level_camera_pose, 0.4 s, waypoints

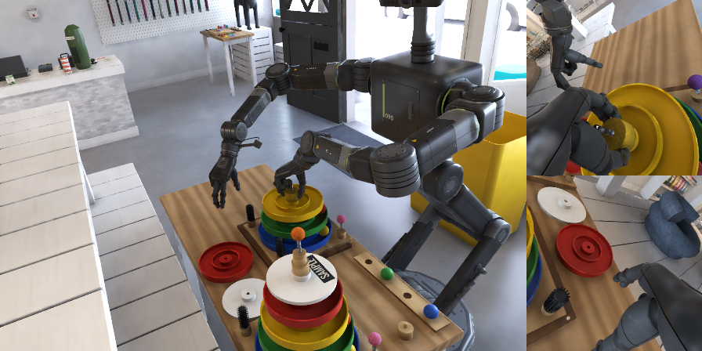R -191 713 1183, 0 100 0, -48 0 -88, 96, tips 15 -11 123, 24 105 125, 6 105 126, -10 40 66, -21 39 60. L 23 676 1106, 0 100 -1, 83 -1 -56, 36, tips 15 -21 124, 24 -71 126, 6 -72 125, -10 -40 60, -21 -39 54. Base. Camera 845, -5 48 88, 99 10 0
R452678546500600500452500412096t500500500i500500500m500500500r500500500l500500500 L506669527500600499583499444036t500500500i500500500m500500500r500500500l500500500 B500500500

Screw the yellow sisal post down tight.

Rt500499500i500499500r500500499l500500499 L506669526500600500535500406021t501481495i498513497m501511497r500499498l500499497
